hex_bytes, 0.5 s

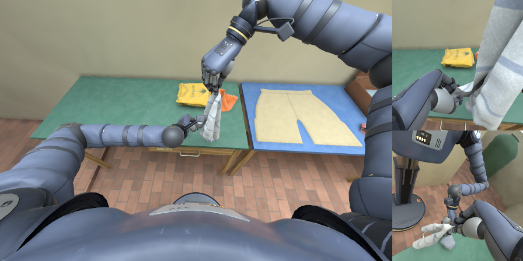R 65 290 338, 0 100 0, -83 0 -56, 0, tips 13 45 125, 22 52 126, 3 50 126, -12 47 122, -28 49 109. L 2 524 342, 50 85 18, 32 1 -95, 0, tips 15 -44 122, 21 -56 125, 4 -55 124, -13 -52 122, -28 -54 109. Base. Head 3 58. Camera 1527, 0 85 53, 100 0 0

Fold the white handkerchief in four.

9CB67B89C7FD7F1757FFF80080080080080080080080080080080080080080080084780A6976E16A2A3DFFF800800800800800800800800800800800800800800800800800800800800
